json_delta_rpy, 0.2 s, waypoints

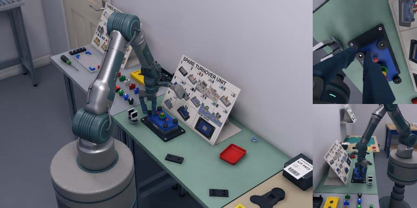R 497 128 927, -1 0 -100, 54 -84 0, 25. Base. Camera -745 -1081 2218, 59 56 -58, 68 -74 -2

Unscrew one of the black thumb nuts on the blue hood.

{"arm": {"position": {"x": 1.8, "y": 2.8, "z": 0.7}, "rotation": {"roll": 0.3, "pitch": -0.3, "yaw": 12.5}, "grip": 0.00}, "base": {"forward": -0.1, "left": -0.1, "turn_left": 0.0}}
